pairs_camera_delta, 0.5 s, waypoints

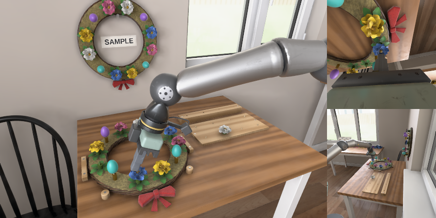R -74 151 533, -36 87 32, 20 41 -89, 0. Base. Camera 454, 0 -89 -45

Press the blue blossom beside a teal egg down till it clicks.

position x=+0 y=+9 z=+5 rotation rx=-0.1 ry=+0.1 rz=-0.3 | base forward=+0 left=+0 turn_left=+0.0
